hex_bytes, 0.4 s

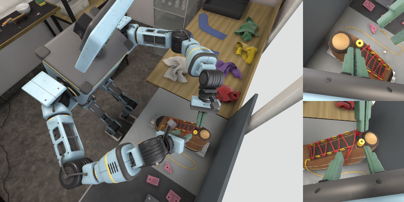R 109 646 201, 63 63 45, 77 -44 -47, 45. L 186 657 249, -12 81 -58, -98 1 21, 3. Base. Camera 876, -4 87 49, 100 4 0

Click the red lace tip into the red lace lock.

8008008008008008009778038007FB8028177FCD88800800800
